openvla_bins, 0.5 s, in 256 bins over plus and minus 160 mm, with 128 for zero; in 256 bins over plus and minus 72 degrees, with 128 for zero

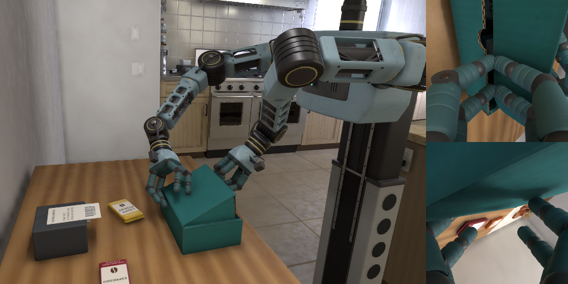R -109 139 884, 27 78 -57, 80 -51 -32, 63, tips 18 -39 131, 19 40 131, -19 32 131, -19 -31 131. L 19 124 953, -67 74 -2, -65 -60 -46, 0, tips 18 3 130, 19 -8 132, -19 -7 131, -19 4 130. Base. Camera 484, 5 -96 -29

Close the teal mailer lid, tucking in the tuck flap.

127 137 130 128 128 128 125 128 127 128 128 130 128 128 130 128 128 127 128 135 125 129 129 128 125 0 128 128 128 128 128 128 128 128 128 128 128 128 128 128 128
